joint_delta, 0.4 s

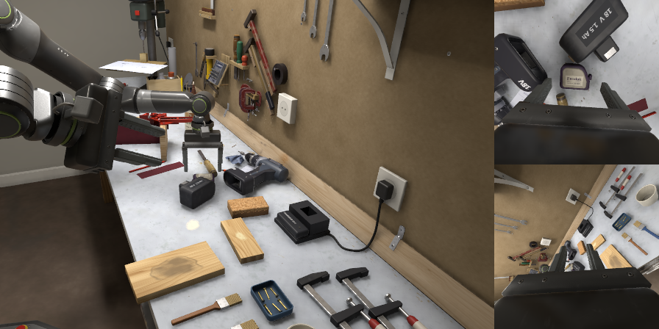R joints 50 5 83 48 -79 29, 702 -21 372, 49 74 -47, 19 -62 -76, 38. L joints 27 38 61 40 -92 -76, 549 488 65, 4 -9 -100, -91 -42 0, 96. Torso joints 887. Camera 997 -476 608, -27 85 -45, 95 32 4

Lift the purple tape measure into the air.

R500500500500500500500 L503473433477559470500
